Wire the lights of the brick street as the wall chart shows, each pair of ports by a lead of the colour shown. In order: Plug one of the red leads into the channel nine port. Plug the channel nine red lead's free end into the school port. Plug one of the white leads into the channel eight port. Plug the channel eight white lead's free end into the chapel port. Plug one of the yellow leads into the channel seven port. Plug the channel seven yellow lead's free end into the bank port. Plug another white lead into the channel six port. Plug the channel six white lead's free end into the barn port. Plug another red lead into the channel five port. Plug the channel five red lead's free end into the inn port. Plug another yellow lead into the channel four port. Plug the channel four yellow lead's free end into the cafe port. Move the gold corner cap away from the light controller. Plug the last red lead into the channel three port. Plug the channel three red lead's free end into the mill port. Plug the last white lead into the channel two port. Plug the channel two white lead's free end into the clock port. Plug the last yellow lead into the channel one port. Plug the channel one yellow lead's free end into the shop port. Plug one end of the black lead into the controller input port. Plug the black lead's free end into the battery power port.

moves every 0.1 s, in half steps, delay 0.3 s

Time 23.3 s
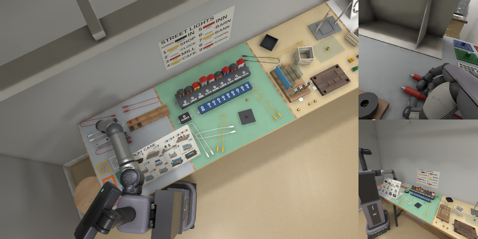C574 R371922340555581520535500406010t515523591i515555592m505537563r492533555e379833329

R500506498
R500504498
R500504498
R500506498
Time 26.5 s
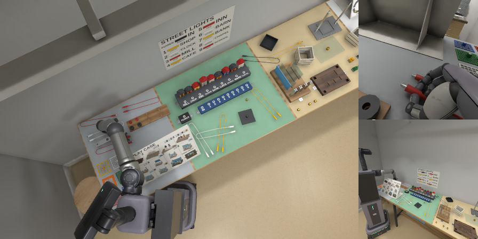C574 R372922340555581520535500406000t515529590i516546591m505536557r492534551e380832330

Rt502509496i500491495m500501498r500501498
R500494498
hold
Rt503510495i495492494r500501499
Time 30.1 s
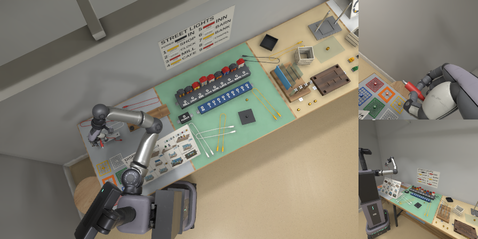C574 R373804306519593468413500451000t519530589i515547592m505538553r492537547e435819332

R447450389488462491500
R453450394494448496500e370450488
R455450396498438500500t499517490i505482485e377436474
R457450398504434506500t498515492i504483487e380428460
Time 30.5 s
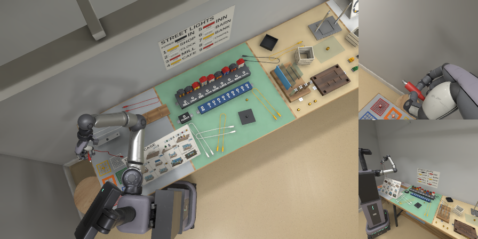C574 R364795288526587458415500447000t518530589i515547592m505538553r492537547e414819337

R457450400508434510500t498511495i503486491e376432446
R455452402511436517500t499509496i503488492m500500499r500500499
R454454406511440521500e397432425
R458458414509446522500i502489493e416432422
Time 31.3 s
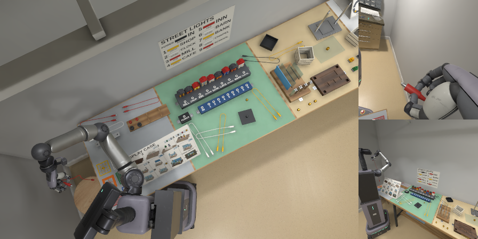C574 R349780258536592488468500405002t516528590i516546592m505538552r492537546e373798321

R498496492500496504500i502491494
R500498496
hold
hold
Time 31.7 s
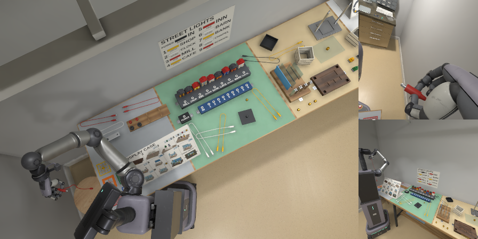C574 R346777253532594494480501402002t515528590i516546591m505538553r492537547e367792313

hold
hold
hold
hold
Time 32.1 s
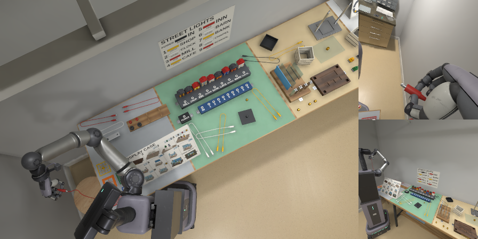C574 R346777252531595494480500402002t515528590i516546591m505538553r492537547e367792313

hold
hold
hold
hold
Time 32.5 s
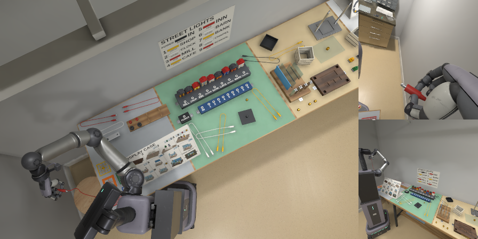C574 R346777252531595494480500402002t515528590i516546591m505538553r492537547e367792313

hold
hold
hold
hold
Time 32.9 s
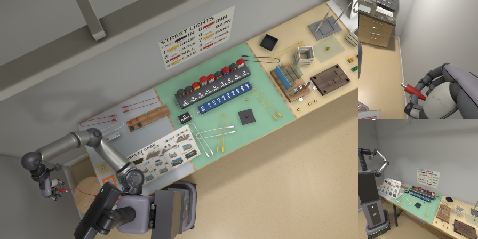C574 R346777252531595494480500402002t515528590i516546591m505538553r492537547e367792313

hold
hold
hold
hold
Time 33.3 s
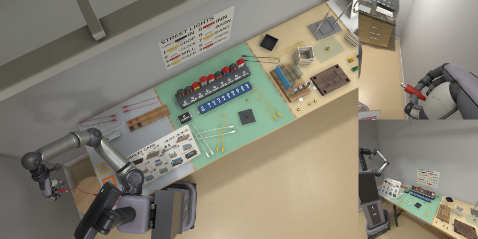C574 R346777252531595494480500402002t515528590i516546591m505538553r492537547e367792313

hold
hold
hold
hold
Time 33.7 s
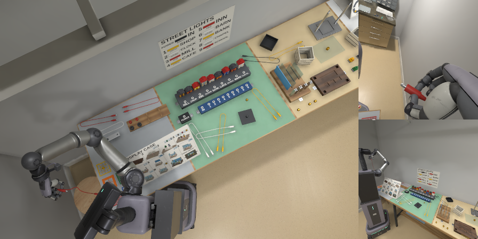C574 R346777252531595494480500402002t515528590i516546591m505538553r492537547e367792313

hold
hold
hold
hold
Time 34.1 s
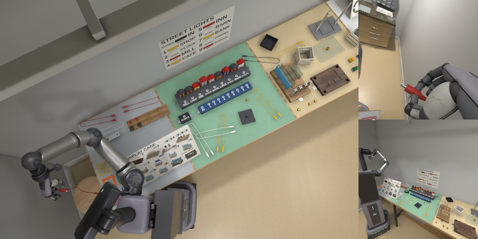C574 R346777252531595494480500402002t515528590i516546591m505538553r492537547e367792313

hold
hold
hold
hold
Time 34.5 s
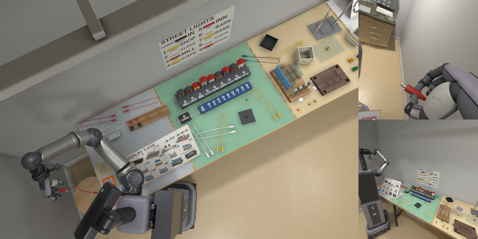C574 R346777252531595494480500402002t515528590i516546591m505538553r492537547e367792313

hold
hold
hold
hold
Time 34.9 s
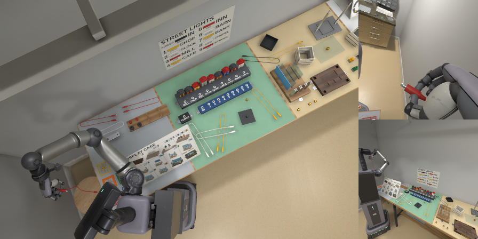C574 R346777252531595494480500402002t515528590i516546591m505538553r492537547e367792313

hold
Rt502510495i502491495
hold
hold
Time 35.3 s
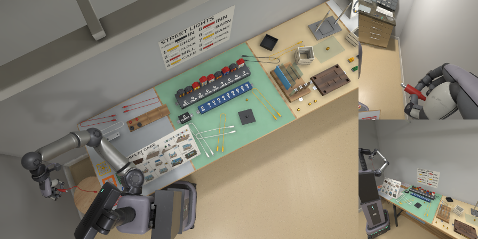C574 R346777252531595494480500402002t515528590i516546591m505538553r492537547e367792313

hold
hold
hold
hold
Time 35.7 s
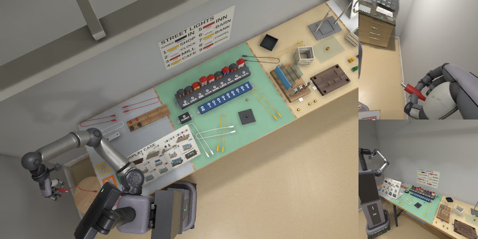C574 R346777252531595494480500402002t516528590i516546591m505538553r492537547e367792313

hold
hold
hold
hold
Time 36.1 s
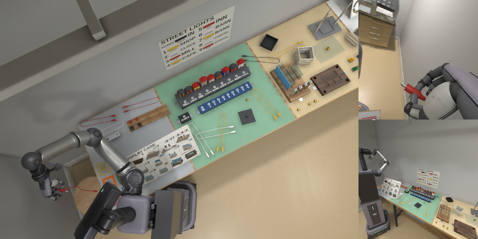C574 R346777252531595494480500402002t516528590i516546591m505538553r492537547e367792313

hold
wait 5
B497500500
B492499500
B485499500
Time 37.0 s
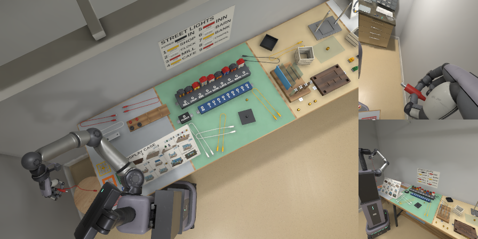C574 R346777252531595494480500402002t516528590i516546591m505538553r492537547e367792313

B477498499
B470497499
B464497499
B458497499
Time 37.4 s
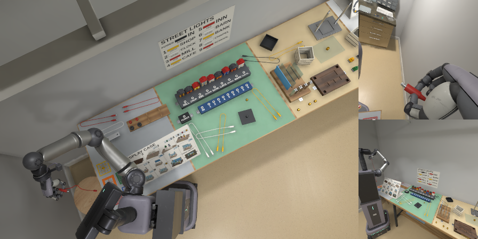C574 R349777253532595494480500402002t516528590i516546591m505538553r492537547e371792313

B452496499
B447495499
B443495498
B439495498
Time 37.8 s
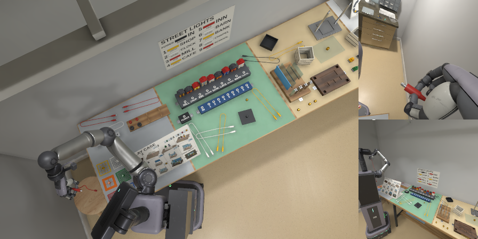C574 R365777253531595493480500402002t516528590i516546591m505538553r492537547e386792314

B435494498
B432494499
B430494498
B429494498
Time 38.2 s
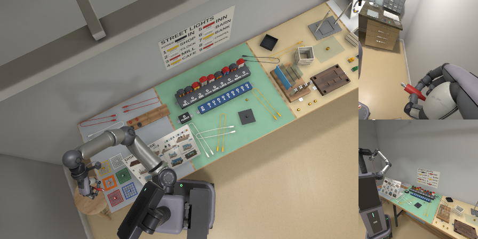C574 R390777254531595493480500402002t516528590i516546591m505538553r492537547e411792314

B428494498
B428494498
B429494498
B431494498
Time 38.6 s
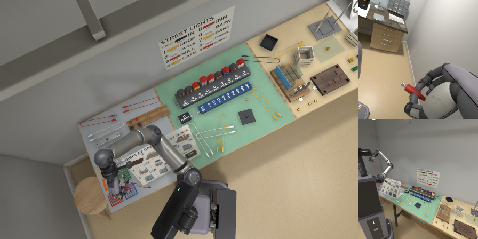C574 R416777254531595493479500402002t516528590i516546591m505538553r492537547e442792315

B433494499
B436494499
B439494498
B443495498
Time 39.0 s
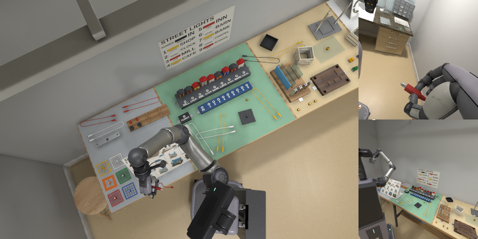C574 R452777255531595493478500402002t516528590i516546591m505538553r492537547e474792315

B448496499
B453496499
B459496499
B465497499
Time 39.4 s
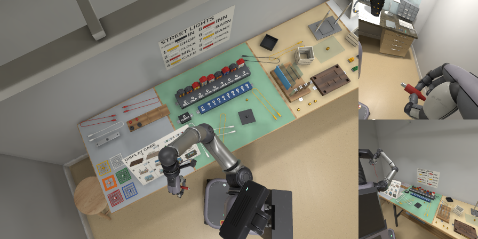C574 R476777255531595493478500402002t516528590i516546591m505538553r492537547e501792316

B471498499
B478498499
B485499500
B492499500
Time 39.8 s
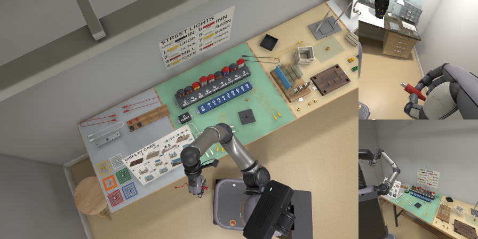C574 R498777256531595493478500403002t516528590i516546591m505538553r492537547e520792316

B498500498
B502499494
B504498487
B505497480
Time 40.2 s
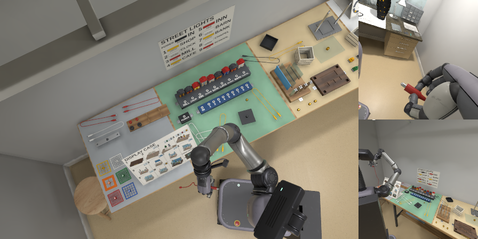C574 R505777255531595493478500403002t516528590i516546591m505538553r492537547e527792316

B507496473
B508495466
B510494460
B511493454
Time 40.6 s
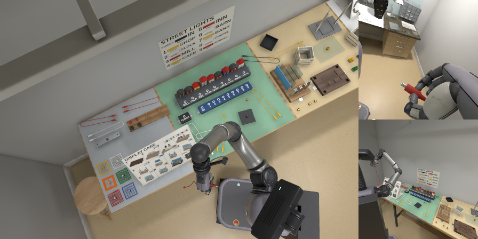C574 R504777259531595492474500403002t516528590i516546591m505538553r492537547e530792319

B513492448
B514491443
B515490438
B515489433
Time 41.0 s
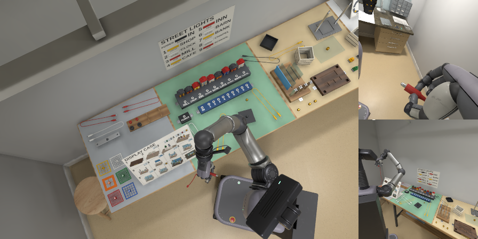C574 R505777271530595488463500407002t516528590i516546591m505538553r492537547e537792327

B516488429
B518488426
B519488423
B519487420
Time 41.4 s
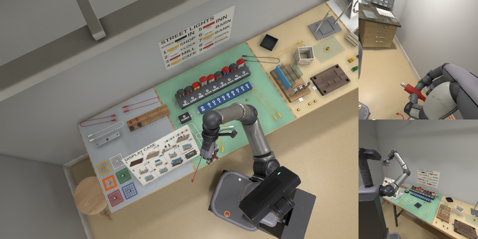C574 R509777290527595483446500416002t516528590i516546591m505538553r492537547e551792339

B519487418
B519487417
B520486416
B520486415
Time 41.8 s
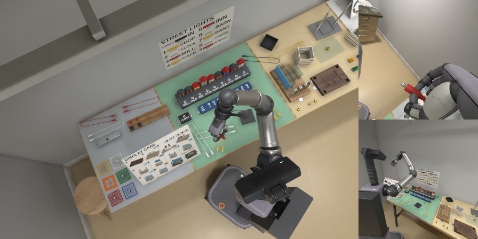C574 R517777309523595478430500428002t516528590i516546591m505538553r492537547e570792350

B520486416
B519487417
B519487419
B519487421
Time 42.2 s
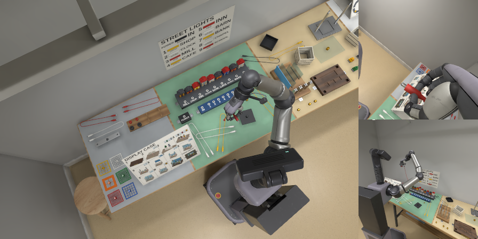C574 R532777329516595473414500448002t516528590i516546591m505538553r492537547e594792356

B518488424
B517488427
B516489431
B516490435
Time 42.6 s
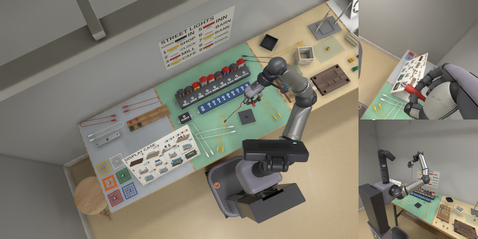C574 R554777347508595469403500474002t516528590i516546591m505538553r492537547e618792355

B515491440
B513491445
B512492450
B511493456
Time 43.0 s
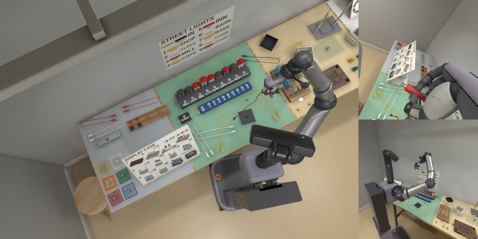C574 R574777356501595468400500495002t516528590i516546591m505538553r492537547e638792351

B509494462
B507495469
B506497476
B504498483
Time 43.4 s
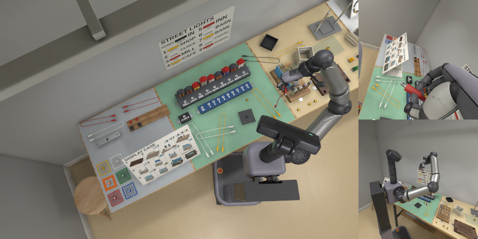C574 R589777360496595468401500510002t516528590i516546591m505538553r492537547e651792345

B502499489
hold
hold
hold
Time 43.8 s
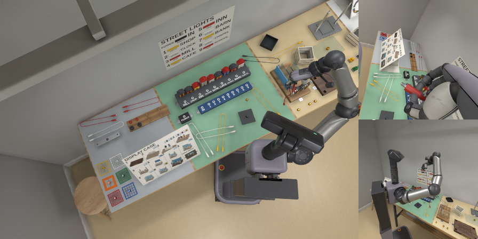C574 R597777361494595469402500518002t516528590i516546591m505538553r492537547e658792341

hold
hold
hold
hold
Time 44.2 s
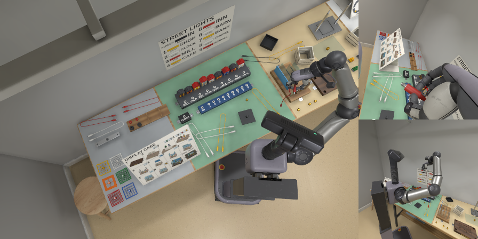C574 R597777361494595469402500519002t516528590i516546591m505538553r492537547e658792340

hold
hold
hold
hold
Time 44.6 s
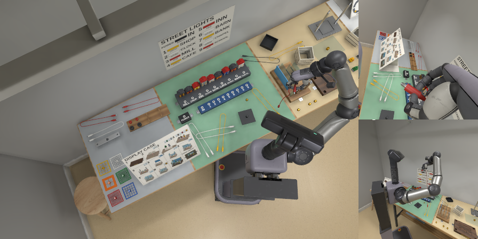C574 R597777361494595469402500519002t516528590i516546591m505538553r492537547e658792340

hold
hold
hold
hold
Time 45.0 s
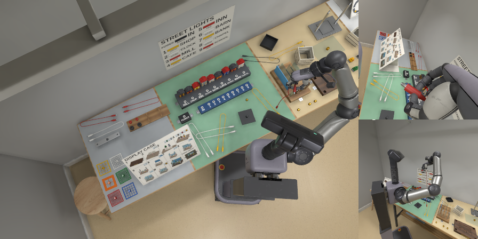C574 R597777361494595469402500519002t516528590i516546591m505538553r492537547e658792340

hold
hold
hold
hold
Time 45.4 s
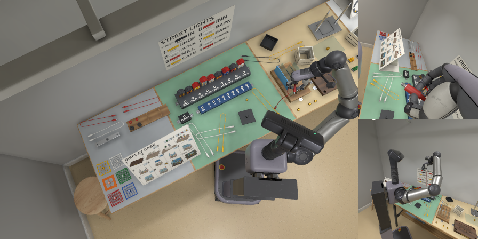C574 R597777361494595469402500519002t516528590i516546591m505538553r492537547e658792340

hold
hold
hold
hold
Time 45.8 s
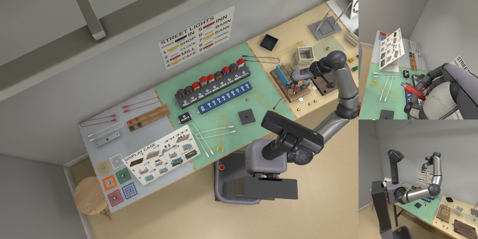C574 R597777361494595469402500519002t516528590i516546591m505538553r492537547e658792340

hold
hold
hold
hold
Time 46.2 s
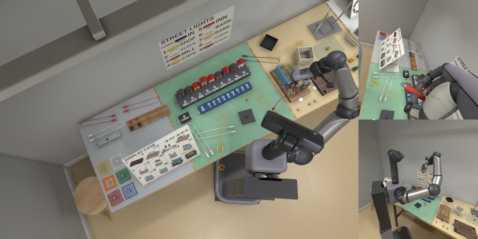C574 R597777361494595469402500519002t516528590i516546591m505538553r492537547e658792340

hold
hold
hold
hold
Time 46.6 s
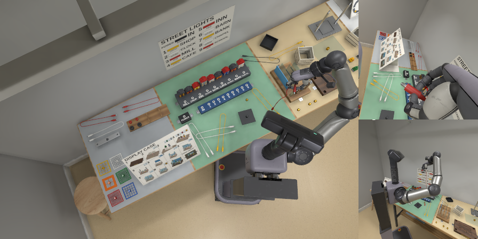C574 R597777361494595469402500519002t516528590i516546591m505538553r492537547e658792340

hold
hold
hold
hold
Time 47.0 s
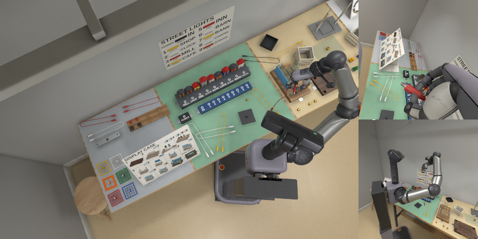C574 R597777361494595469402500519002t516528590i516546591m505538553r492537547e658792340

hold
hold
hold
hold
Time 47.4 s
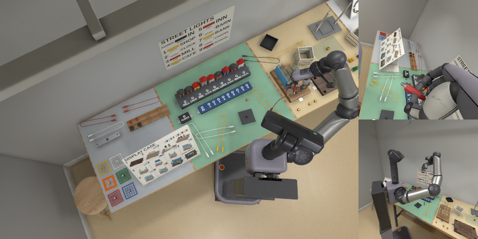C574 R597777361494595469402500519002t516528590i516546591m505538553r492537547e658792340

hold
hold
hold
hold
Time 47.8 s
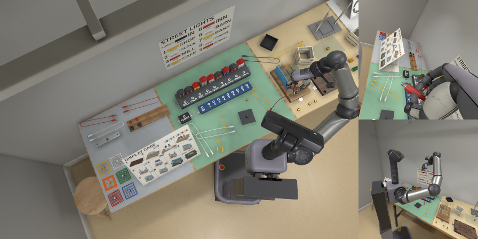C574 R597777361494595469402500519002t516528590i516546591m505538553r492537547e658792340

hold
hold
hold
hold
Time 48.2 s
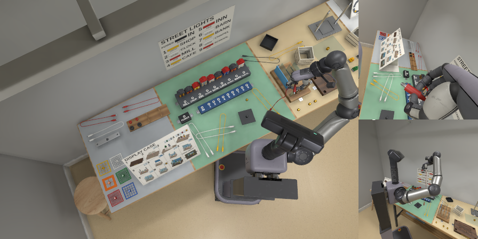C574 R597777361494595469402500519002t516528590i516546591m505538553r492537547e658792340

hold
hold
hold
R498510500502494500500
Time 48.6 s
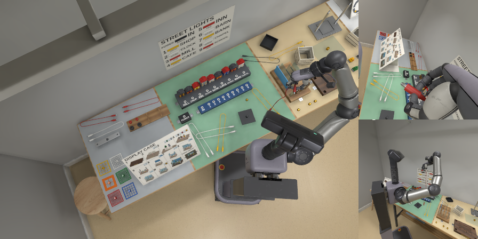C574 R597777361494595469402500519002t516528590i516546591m505538553r492537547e658792340

R498524502506488498500
R500548506512476499500
R504572510518464499500
R505596512524454499500
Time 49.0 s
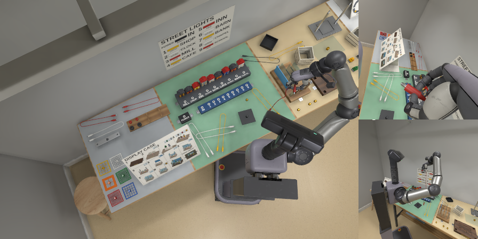C574 R597778361494595469402500517002t516528590i516546591m505538553r492537547e658793340

R507612516528446501500e528550497
R507620524530444503500
R508624536530446507500t500512493i502490494
R510624551532454509500t501514492i503488493
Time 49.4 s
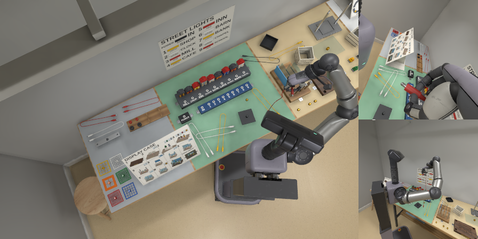C574 R598790363500598479400499497002t516528590i516546591m505538553r492537547e661798341

R509624566531462513500t501516490i503486491
R508622578531472515500t502518489i504484489e514566501
R504622588531482517500t501515491i503486491
R500622594531496519500t502517490i504484489
